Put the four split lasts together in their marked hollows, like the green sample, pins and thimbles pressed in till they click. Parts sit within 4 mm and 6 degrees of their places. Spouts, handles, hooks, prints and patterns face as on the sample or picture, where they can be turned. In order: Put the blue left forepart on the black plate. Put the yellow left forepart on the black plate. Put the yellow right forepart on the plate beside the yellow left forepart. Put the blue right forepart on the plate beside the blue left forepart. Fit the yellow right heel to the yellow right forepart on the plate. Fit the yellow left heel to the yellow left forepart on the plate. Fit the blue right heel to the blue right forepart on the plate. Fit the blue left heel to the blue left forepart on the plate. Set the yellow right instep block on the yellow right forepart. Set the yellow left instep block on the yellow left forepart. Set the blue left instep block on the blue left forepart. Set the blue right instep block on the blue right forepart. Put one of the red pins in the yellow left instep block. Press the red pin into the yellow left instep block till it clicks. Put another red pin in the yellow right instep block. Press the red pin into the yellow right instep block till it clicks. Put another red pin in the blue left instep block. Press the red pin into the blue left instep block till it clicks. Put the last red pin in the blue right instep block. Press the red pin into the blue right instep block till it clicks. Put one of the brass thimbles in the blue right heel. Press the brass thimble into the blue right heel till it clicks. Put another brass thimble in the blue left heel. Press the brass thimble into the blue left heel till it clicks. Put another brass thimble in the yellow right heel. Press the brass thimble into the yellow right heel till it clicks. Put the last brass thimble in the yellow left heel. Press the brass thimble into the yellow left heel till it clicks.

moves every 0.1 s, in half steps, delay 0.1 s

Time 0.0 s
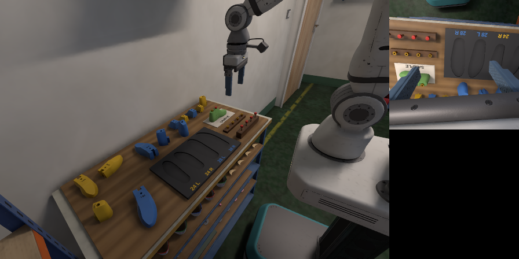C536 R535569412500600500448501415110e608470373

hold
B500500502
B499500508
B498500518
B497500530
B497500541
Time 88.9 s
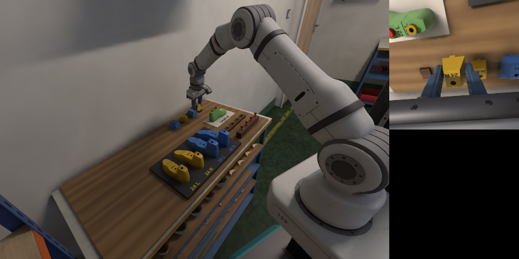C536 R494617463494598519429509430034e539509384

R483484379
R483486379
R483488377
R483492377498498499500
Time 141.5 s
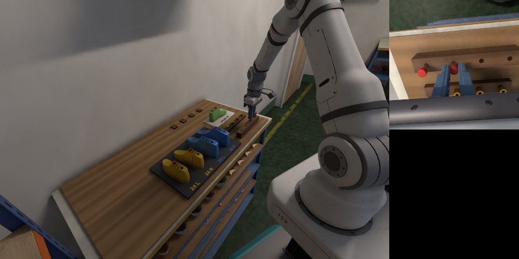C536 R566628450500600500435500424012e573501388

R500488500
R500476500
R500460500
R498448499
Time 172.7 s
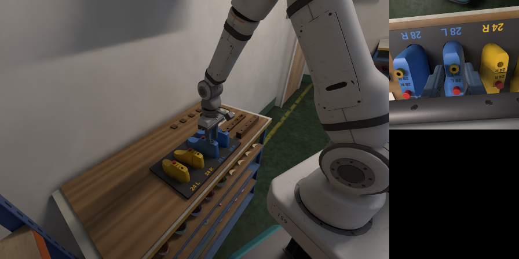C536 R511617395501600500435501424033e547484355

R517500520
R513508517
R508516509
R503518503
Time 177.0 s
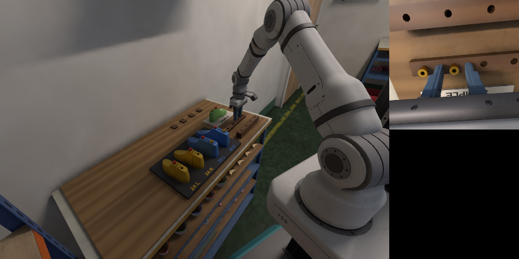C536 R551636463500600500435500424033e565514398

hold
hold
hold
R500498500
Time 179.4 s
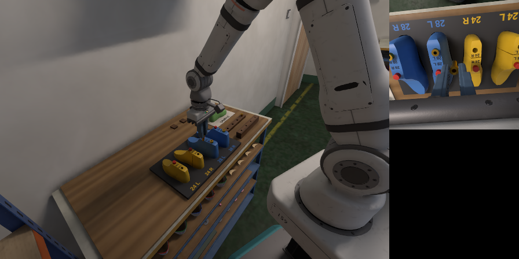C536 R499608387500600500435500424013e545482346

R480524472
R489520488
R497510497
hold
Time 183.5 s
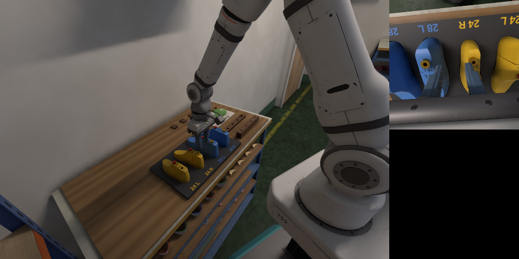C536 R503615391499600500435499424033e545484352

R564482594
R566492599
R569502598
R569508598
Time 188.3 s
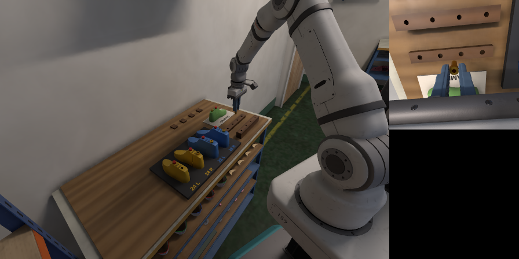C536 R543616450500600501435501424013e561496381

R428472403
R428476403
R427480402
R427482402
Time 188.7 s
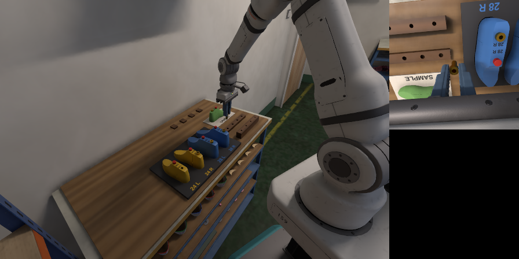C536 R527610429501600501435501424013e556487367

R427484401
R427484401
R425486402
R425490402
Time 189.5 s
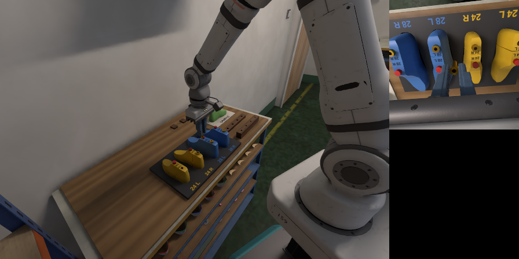C536 R496606386501600501435501424013e545481344

R434508411
R443514423
R454520441
R466524457
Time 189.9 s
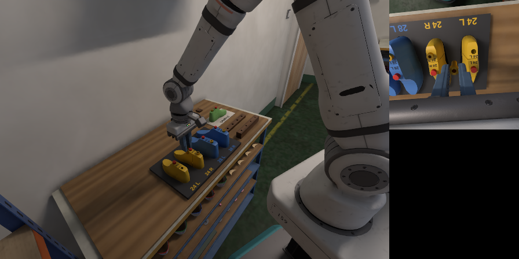C536 R483608368500600501435501424013e538482338

R478522476
R491518489
R497510497
hold
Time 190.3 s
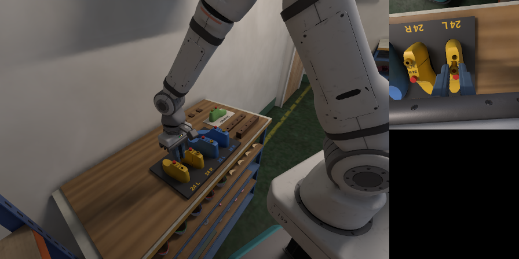C536 R480612363500600500435501424013e535484338

hold
hold
R503510499
R503518497
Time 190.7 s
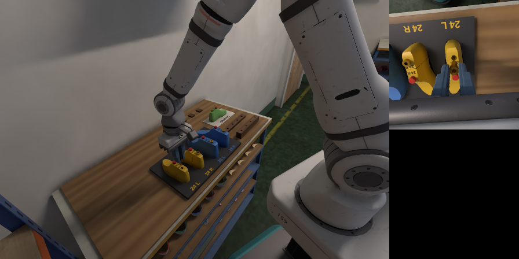C536 R480613363500600500435500424013e534484338

R503522499
R502522501
R500520500
R500518500
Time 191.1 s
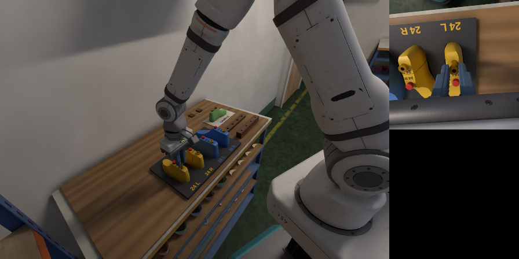C536 R480618363500600500435500424013e531486339

R500518500
R500518500
R500516500
R503512499
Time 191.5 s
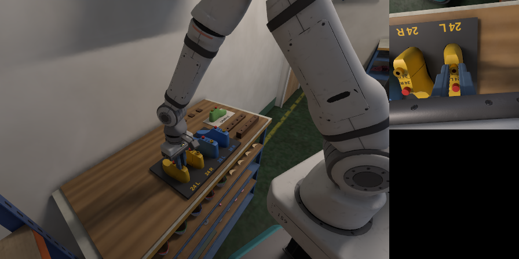C536 R480622363500600500435500424013e529488341

R502508501
R500502500
hold
hold
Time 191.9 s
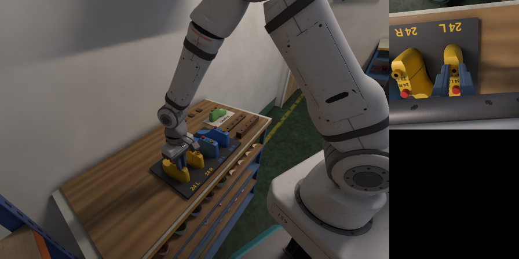C536 R480622363500600501435500424013e528489341

R502500501498500499520
hold
R500500500
R498496499
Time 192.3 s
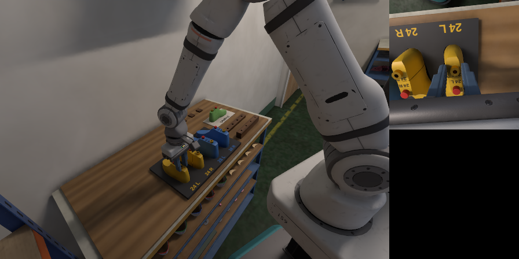C536 R480623363500600500435500424031e528489341

R500490500
R502484501
R508484509
R513490517
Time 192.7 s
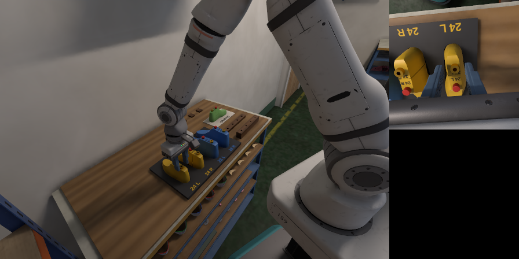C536 R481620364500600500435500424033e530487341

R517500520
R516508516
R510516509
R503518503
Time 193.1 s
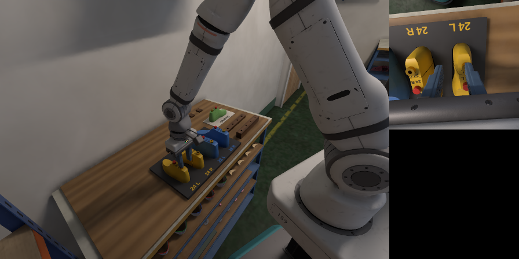C536 R484621367500600500435500424033e531488343

R500518500
R499522502
R499524502
hold
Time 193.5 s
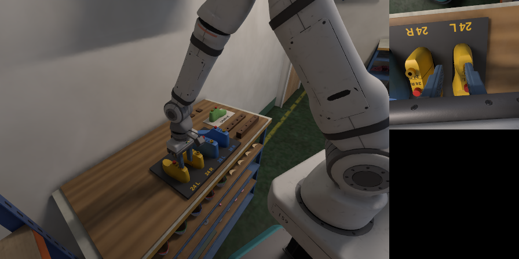C536 R484621367499600499435498424033e531488343

hold
R499514502
R499502502
R497480501
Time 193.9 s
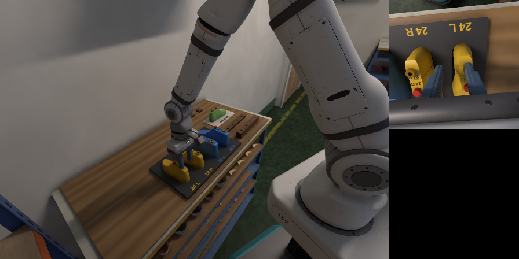C536 R484621367500600499435499424033e531488343

R497454503
R495432503
R492426504
R491436503
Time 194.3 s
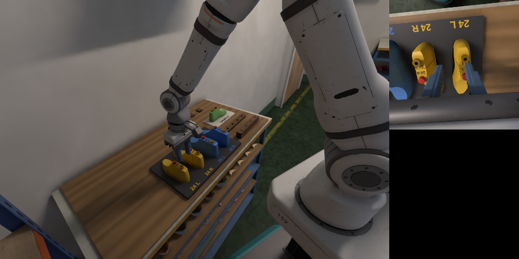C536 R482609368500600500435500424033e538483339

R492450504
R495468503
R497480503
hold
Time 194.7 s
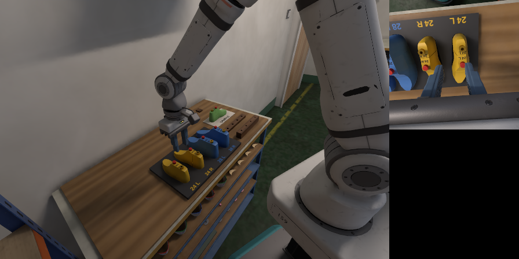C536 R481601368500600500435500424033e542480337

R500498500
hold
hold
hold
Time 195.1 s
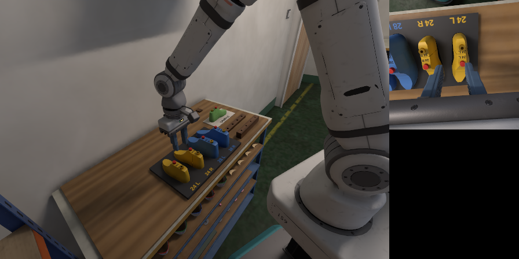C536 R481601368500600500435500424033e542480337

hold
hold
hold
hold
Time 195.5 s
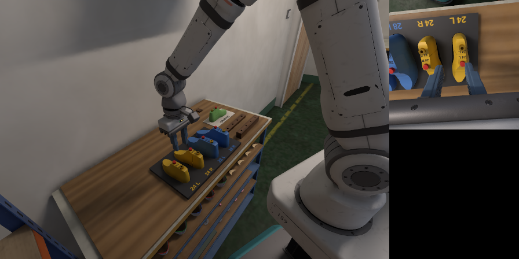C536 R481601368500600500435500424033e542480337

done
